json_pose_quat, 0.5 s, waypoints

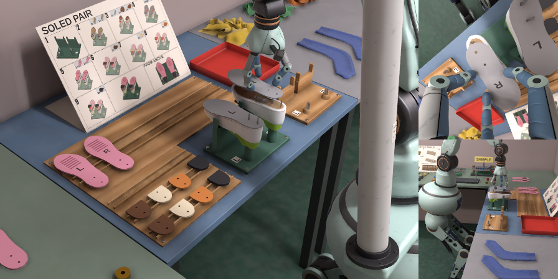R 352 -94 163, 0 0 -100, 90 44 0, 55, tips 0 -33 145, 35 20 147, -31 14 146. Base. Camera -301 861 849, 52 -60 -61, -75 -66 1
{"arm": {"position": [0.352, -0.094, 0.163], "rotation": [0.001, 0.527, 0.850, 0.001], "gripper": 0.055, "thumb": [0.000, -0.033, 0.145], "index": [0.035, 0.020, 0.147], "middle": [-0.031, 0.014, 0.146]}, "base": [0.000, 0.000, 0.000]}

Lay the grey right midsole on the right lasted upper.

{"arm": {"position": [0.337, -0.092, 0.158], "rotation": [-0.004, 0.513, 0.858, 0.006], "gripper": 0.041, "thumb": [0.000, -0.031, 0.145], "index": [0.025, 0.015, 0.145], "middle": [-0.025, 0.014, 0.145]}}
